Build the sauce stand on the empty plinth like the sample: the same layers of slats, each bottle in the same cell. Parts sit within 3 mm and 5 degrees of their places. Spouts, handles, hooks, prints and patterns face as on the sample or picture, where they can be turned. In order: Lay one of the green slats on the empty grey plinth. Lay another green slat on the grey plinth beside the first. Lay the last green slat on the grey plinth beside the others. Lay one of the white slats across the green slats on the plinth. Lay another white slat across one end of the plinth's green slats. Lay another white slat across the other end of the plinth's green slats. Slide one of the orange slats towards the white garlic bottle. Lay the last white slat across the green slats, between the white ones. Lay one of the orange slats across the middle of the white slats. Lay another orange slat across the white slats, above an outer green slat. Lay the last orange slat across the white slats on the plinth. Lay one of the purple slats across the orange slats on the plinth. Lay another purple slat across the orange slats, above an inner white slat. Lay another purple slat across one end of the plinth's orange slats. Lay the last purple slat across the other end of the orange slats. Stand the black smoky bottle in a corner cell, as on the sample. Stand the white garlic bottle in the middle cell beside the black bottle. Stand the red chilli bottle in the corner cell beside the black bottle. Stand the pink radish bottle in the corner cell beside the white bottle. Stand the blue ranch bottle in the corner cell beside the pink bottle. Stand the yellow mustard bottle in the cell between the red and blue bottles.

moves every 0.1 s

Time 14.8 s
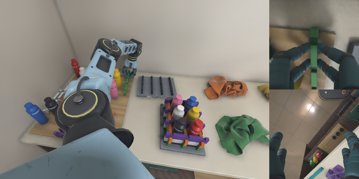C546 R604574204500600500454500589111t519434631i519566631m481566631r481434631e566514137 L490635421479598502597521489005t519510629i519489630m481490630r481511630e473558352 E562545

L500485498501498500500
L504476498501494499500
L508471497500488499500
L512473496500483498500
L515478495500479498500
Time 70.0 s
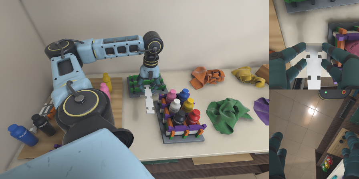C546 R604574204500600500454500589111t519434631i519566631m481566631r481434631e566514137 L516604356500600500600500499025t519520630i519479631m481479631r481521630e441555343 E562545

B499495510
B498492517
B498489523
B497486530
B497483537
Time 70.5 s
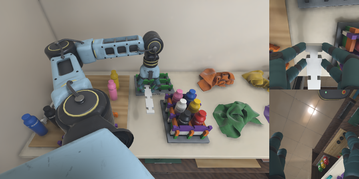C546 R604574204500600500454500589111t519434631i519566631m481566631r481434631e564514137 L516604356500600500600500499025t519520630i519479631m481479631r481521630e443555345 E562545

B496480544
B496477550
B496474555
B495471560
B495469564
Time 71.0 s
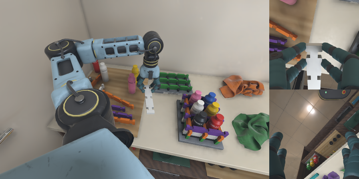C546 R604574204500600500454500589111t519434631i519566631m481566631r481434631e563514137 L516604356500600499600500499025t519520630i519479631m481479631r481521630e444555346 E562545

B495468569
B495466573
B495464576
B495463578
B494462581
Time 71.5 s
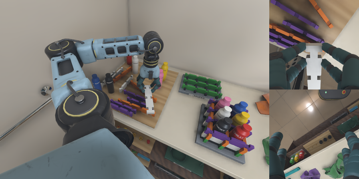C546 R605574204500600500454500589111t519434631i519566631m481566631r481434631e563514137 L516604356500600500600500499025t519520630i519479631m481479631r481521630e445555347 E562545

B494461583
B495461583
B495461583
B494461583
B494461583
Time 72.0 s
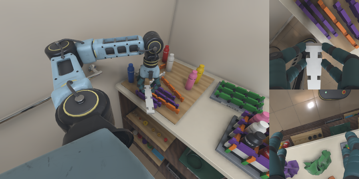C546 R605575204500600500454500589111t519434631i519566631m481566631r481434631e563514137 L516604356500600500600500499025t519520630i519479631m481479631r481521630e445555347 E562545

B495462581
B495463579
B495464577
B495465574
B495467570
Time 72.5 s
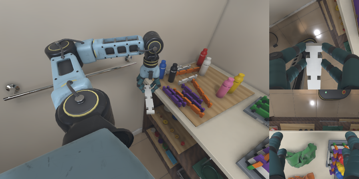C546 R605574204500600500454500589111t519434631i519566631m481566631r481434631e563514138 L516604356500600500600500499025t519520630i519479631m481479631r481521630e444555346 E562545

B495470565
B495472560
B495474556
B496476551
B497479544
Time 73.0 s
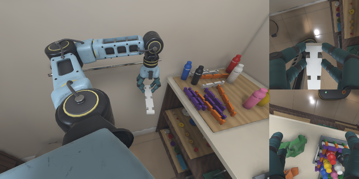C546 R605574204500600500454500589111t519434631i519566631m481566631r481434631e564514138 L516604356500600500600500499025t519520630i519479631m481479631r481521630e443555345 E562545

B497482538
B497485532
B497488525
Lt500477491m500538478r500464479 B498492518
B499495511
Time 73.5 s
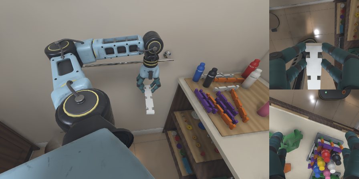C546 R604575204500600500454500589111t519434631i519566631m481566631r481434631e565514138 L516604356500600500600500499025t519520630i519479631m481479631r481521630e442555344 E562545

hold
hold
hold
hold
hold
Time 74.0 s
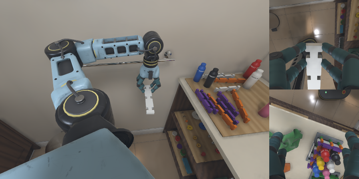C546 R604574204500600500454500589111t519434631i519566631m481566631r481434631e566514137 L516604356500600500600500499025t519520630i519479631m481479631r481521630e441555343 E562545

hold
hold
hold
E492499
E471496
E440492
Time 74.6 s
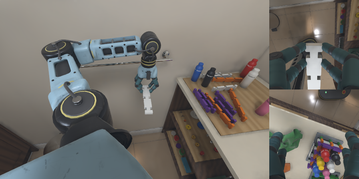C545 R605575208500600500451500587111t519434631i519566631m481566631r481434631e569514140 L511604357500600500600500503025t519520630i519479631m481479631r481521630e437555341 E560544

E407488
E380484
E364482
E360481
E370483
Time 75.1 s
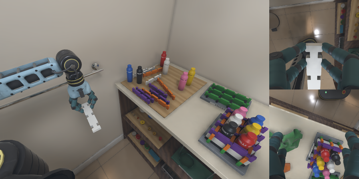C541 R598576272500600500410500543111t519434631i519566631m481566631r481434631e608516196 L436606340500600499580500560025t519520630i519479631m481479631r481521630e384557284 E525540

E392486
E425490
hold
hold
hold
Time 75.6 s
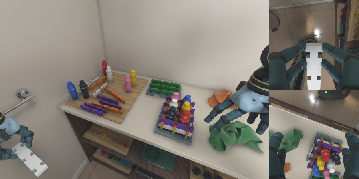C538 R574577307500600500400500504111t519434631i519566631m481566631r481434631e612517241 L397607306500600499550500587025t519520630i519479631m481479631r481521630e372558234 E502537

hold
hold
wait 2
L504499501500498500500
L509498503500495500500
L515497506499492501500
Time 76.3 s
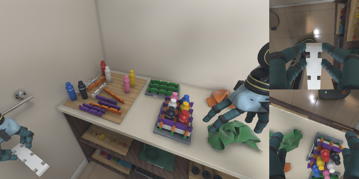C538 R573577308500600500400500504111t519434631i519566631m481566631r481434631e612517242 L399607306500600499547501588025t519520630i519479631m481479631r481521630e372558235 E501537

L519497508499489501500
L522496509498487501500
L523496509498486500500
L523496509498486500500
L524496510499486500500
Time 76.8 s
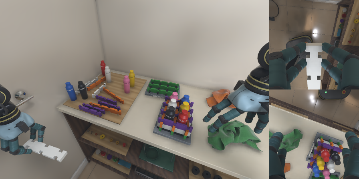C538 R573577308500600500400500504111t519434631i519566631m481566631r481434631e612517242 L408605310499600496529504596025t519520630i519479631m481479631r481521630e372558244 E501537

L524496510499486500500
L525496510499486500500
L525496509498486500500
L525496509498485500500
L526496509498485500500
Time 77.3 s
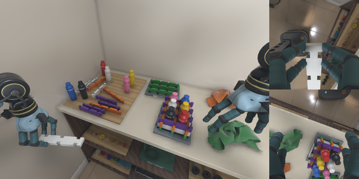C538 R573577308500600500400500504111t519434631i519566631m481566631r481434631e612517241 L418604315500600494508506599025t519520630i519479631m481479631r481521630e374558255 E501537

L526496509498485500500
L527496510498485500500
L527496510498484499500
L528495510499484499500
L528495509499484499500
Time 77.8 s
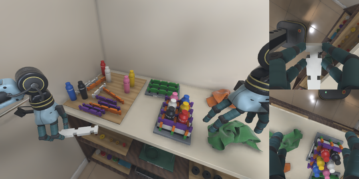C538 R573577308500600500400500504111t519434631i519566631m481566631r481434631e612517241 L430602319502600491485509598025t519520630i519479631m481479631r481521630e379557266 E501537

L529496509498483499500e514495524
L529496509498483499500
L530496509498483499500
L530496509498483499500t500478492
L531496509498482499500
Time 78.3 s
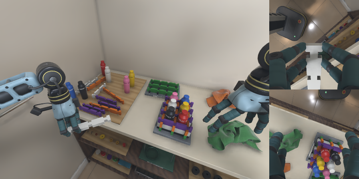C538 R573578307500600500400500504111t519434631i519566631m481566631r481434631e612517241 L442601323505599488461513591025t519520630i519479630m481479631r481521630e385556275 E501537

L531496509498482499500
L532496509498481499500
L532497508499481498500
L533497508499481498500
L533497508499481498500
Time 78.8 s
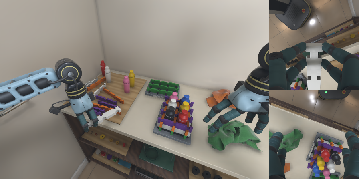C538 R573578307500600500400500504111t519434631i519566631m481566631r481434631e612517241 L456600327510599488437516576025t519520631i519479630m481479631r481521630e392556284 E501537

L533497508498481498500
L534498508499481498500
L534498507499481497500
L534499506499481497500
L534499506499481497500
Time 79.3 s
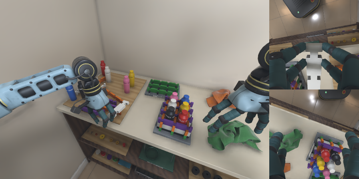C538 R573578307500600500400500504111t519434631i519566631m481566631r481434631e612517241 L471599331516598489419520555025t519520631i519479630m481479631r481521630e400555291 E501537

L534500506499481498500
L534501506499481497500
L533501505499481497500
L533503505500481497500
L533504504500481497500
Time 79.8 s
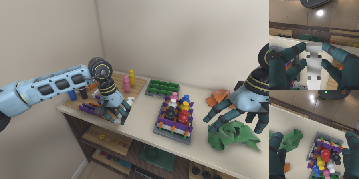C538 R573578307500600500400500504111t519434631i519566631m481566631r481434631e612517241 L486600333522597493407523530025t519520631i519479630m481479631r481521630e409555296 E501537

L532508504500481497500e519499509
L531511503500482497500
L525514502500486498500
L518514501500490498500
L509507501
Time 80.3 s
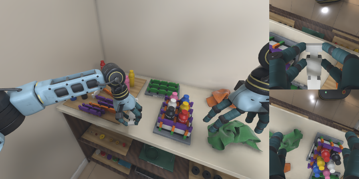C538 R573577307500600500400500504111t519434631i519566631m481566631r481434631e612517241 L497605335525597497404526509025t519520631i519479630m481479631r481521630e416556299 E501537

L503499500
L500496499501499497500
L498498499501500495500
L497503499500500490500
L497506499499500486500
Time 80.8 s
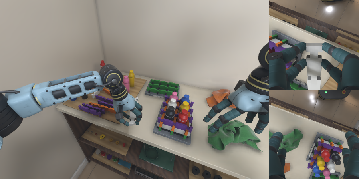C538 R573577307500600500400500504111t519434631i519566631m481566631r481434631e612517241 L498605335533594497406533508025t519520631i519479630m481479631r481521630e414557299 E501537

L497506499499500488500
hold
hold
hold
hold
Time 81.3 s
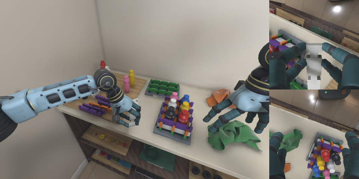C538 R573577307500600500400500504111t519434631i519566631m481566631r481434631e612517241 L498606335541591497409541508025t519520631i519479630m481479631r481521630e410561297 E501537

hold
hold
L498501498
hold
hold
hold
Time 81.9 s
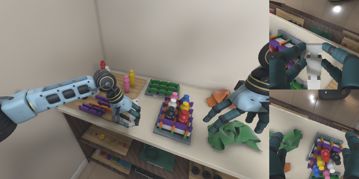C538 R573577307500600500400500504111t519434631i519566631m481566631r481434631e612517241 L497607335540591497409541508025t519520631i519479630m481479631r481521630e410561297 E501537

L498504499499500492500
L497508499499500484500
L496512499499500478500
L495512500499500476500
L496512499498500476500
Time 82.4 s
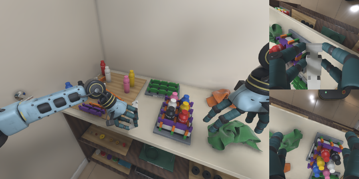C538 R573577307500600500400500504111t519434631i519566631m481566631r481434631e612517241 L497610335562579495422562507025t519520631i519479630m481479631r481521630e403568292 E501537

L497512499498500478500
L498511499499499480500
L498511499499499481500
L497510499499499482500
L497509500499500483500
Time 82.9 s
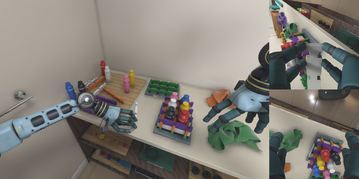C538 R573577307500600500400500504111t519434631i519566631m481566631r481434631e612517241 L497615335582558493443582505025t519520631i519479630m481479631r481521630e398578285 E501537

L497509500499500483500
L498509500499500484500
L499510499499500484500
L499509499499500484500
L499509499499499483500
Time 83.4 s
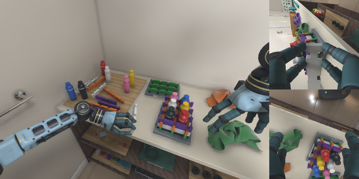C538 R573577307500600500400500504111t519434631i519566631m481566631r481434631e612517241 L496618335593537492464593503025t519521631i519479630m481479631r481521630e398588281 E501537

L498510499499499482500
L498510499499500482500
L498511499499500481500
L499511498499500482500
L499510498499500483500
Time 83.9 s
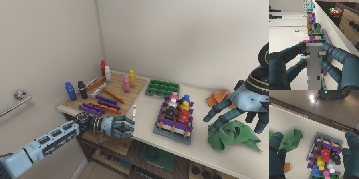C538 R573577307500600500400500504111t519434631i519566631m481566631r481434631e612517241 L496622335599511491489599501025t519521631i519479630m481479631r481521630e402598276 E501537

L500507499499500487500
L500504499499500491500
L500502499
L500501499500499498500
hold
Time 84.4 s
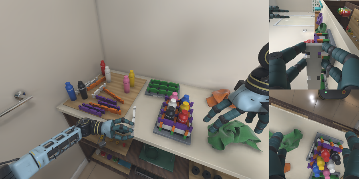C538 R573577307500600500400500504111t519434631i519566631m481566631r481434631e612517241 L496624335600500492500600500025t519521631i519479630m481479631r481521630e406603275 E501537

hold
hold
L499504498
L499509498
L499516498
L499522498
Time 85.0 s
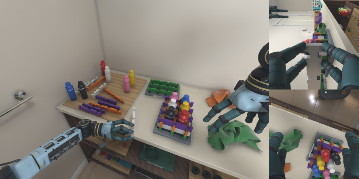C538 R573577307500600500400500504111t519434631i519566631m481566631r481434631e612517241 L496627335600500492500600500025t519521631i519479630m481479631r481521630e407604275 E501537

L499526498
L500528497
L499528497
L499526497
L499521498
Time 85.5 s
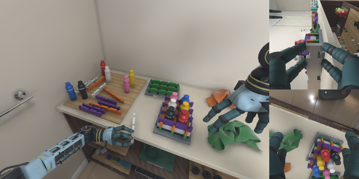C538 R573577307500600500400500504111t519434631i519566631m481566631r481434631e612517241 L495638335600500492500600500025t519521631i519479630m481479631r481521630e412607275 E501537

L500515498
hold
hold
L499501499
L499500499
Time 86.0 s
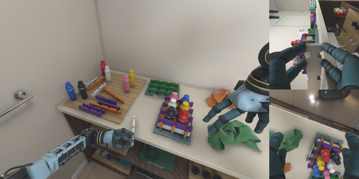C538 R573577307500600500400500504111t519434631i519566631m481566631r481434631e612517241 L495642334600500492500600500025t519521631i519479630m481479631r481521630e415608275 E501537

hold
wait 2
L500501499
L500503499
L500505499
L499505499
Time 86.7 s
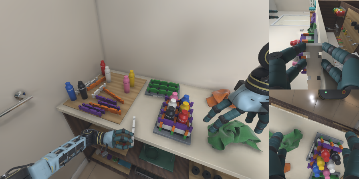C538 R573577307500600500400500504111t519434631i519566631m481566631r481434631e612517241 L495644334600500492500600500025t519521631i519479630m481479631r481521630e415608275 E501537

L499504499r500463478
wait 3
Lt500483494i500530485m500530485r500471485
Lt500494499i500511497m500511497r500489497
Lt500501500i500499500m500499500r500501500
Lt500503500i500497500m500497500r500503500
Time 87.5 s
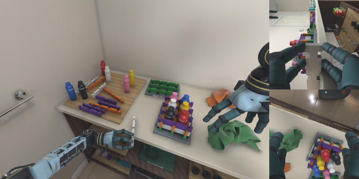C538 R573577308500600500400500504111t519434631i519566631m481566631r481434631e612517241 L495645335600500492500600500029t518522631i519477631m481477631r481522631e416608276 E501537

L500500499t500505500i500496500m500496500r500505500
Lt500508500i500493500m500493500r500508500
hold
Li500496500m500496500
Lt500501500
hold
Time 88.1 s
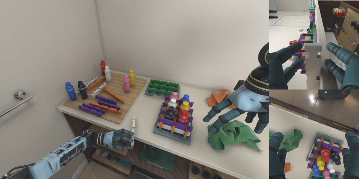C538 R573577307500600500400500504111t519434631i519566631m481566631r481434631e612517241 L495645334600500492500600500044t518530631i519470631m481470631r481530631e416608276 E501537

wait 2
L499499499
L495499499
L490499499
L483499500
L478499501
L479500501
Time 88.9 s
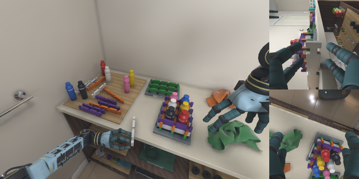C538 R573577307500600500400500504111t519434631i519566631m481566631r481434631e612517241 L491645335600500492500600500044t518530631i519470631m481470631r481530631e414608275 E501537

L484499500
L491493499
L496485499
L499475499
L500467499
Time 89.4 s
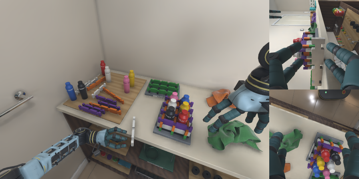C538 R573577307500600500400500504111t519434631i519566631m481566631r481434631e612517241 L487641335600500492500600500044t518530631i519470631m481470631r481530631e410606274 E501537

L499461499
L499460498
L499466498
L500475499
L500485500500501501500
